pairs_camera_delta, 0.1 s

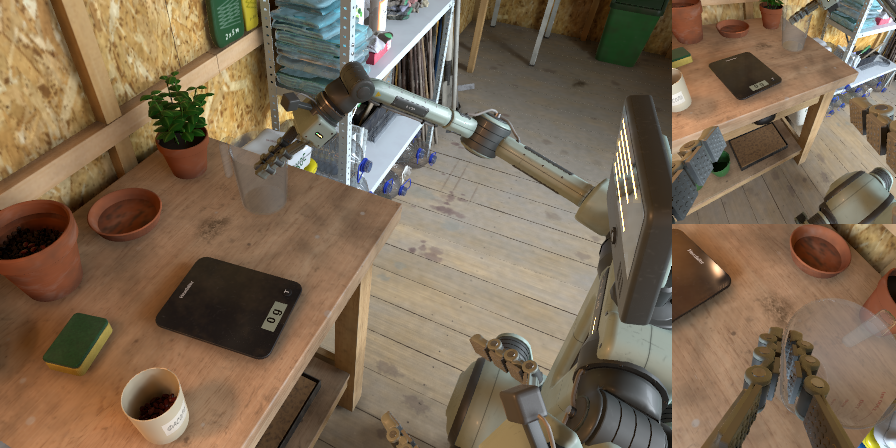R -141 -112 989, -73 59 35, -26 -71 65, 5. L 105 170 545, -43 -26 86, 78 -59 21, 116. Camera 749, 1 -71 -70

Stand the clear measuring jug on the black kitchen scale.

R: position x=+0 y=-4 z=-5 rotation rx=+0.1 ry=-0.1 rz=+0.0 grip=-5 | L: position x=+0 y=+0 z=+0
